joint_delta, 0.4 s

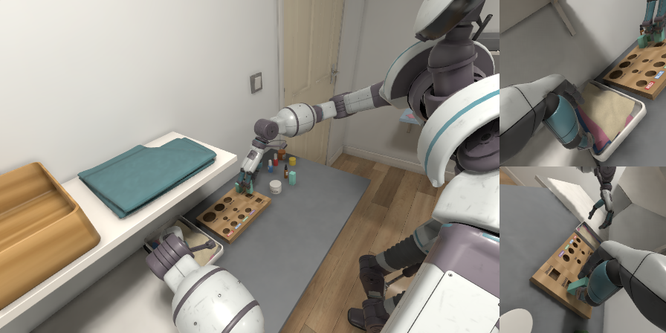R joints 59 55 -51 114 69 -53 -28, 638 -175 97, 19 -3 -98, 35 94 4, 19, tips 21 38 153, 30 76 154, 6 78 154. L joints 53 44 -32 97 67 -53 -19, 764 226 94, 15 -14 -98, -71 67 -20, 74, tips 21 -10 153, 30 -105 155, 5 -105 154. Torso joints 483. Base. Camera 356 604 755, 27 -78 -57, -96 -27 -9

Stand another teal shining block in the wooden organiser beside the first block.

R494487499506453500547485t501505499i500497499m500499500 L500500500500501500499501t500500500i500500500m500500500 B500500500
